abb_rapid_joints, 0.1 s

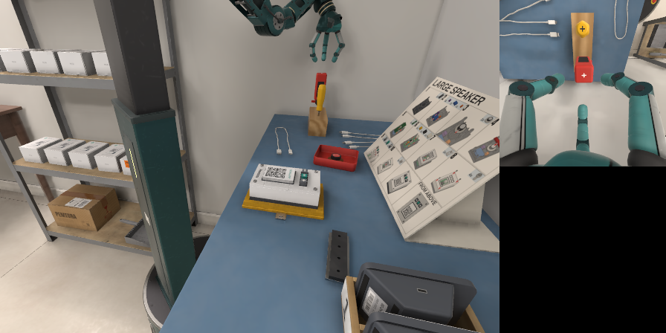R joints -4 49 72 -43 -109 -117, 612 -31 1134, -2 -1 -100, -21 98 -1, 65, tips 0 -41 153, 35 20 153, -35 20 152. Torso joints 825. Base. Camera -290 -746 1239, 52 71 -48, 81 -59 0
MoveAbsJ [-4.4,48.7,72.0,-42.9,-109.0,-116.9], vmax, fine, tool0;
g_MoveTo 65.3;
Set_thumb [0.0,-41.2,152.6];
Set_index [35.4,20.4,152.7];
Set_middle [-35.3,20.4,152.1];
Set_torso [825.4];
Set_base [0.0,0.0,0.0];

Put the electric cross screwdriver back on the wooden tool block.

Stop;
